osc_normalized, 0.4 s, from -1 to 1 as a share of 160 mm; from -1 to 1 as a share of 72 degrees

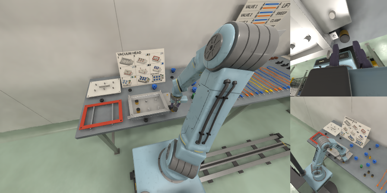R 375 -108 66, 0 1 -100, -21 -98 -1, 33. Base. Camera 17 168 625, 65 -14 -75, -21 -98 0

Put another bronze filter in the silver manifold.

[-0.003, -0.004, -0.061, 0.000, 0.000, 0.000, 0.09, 0.000, 0.000, 0.000]
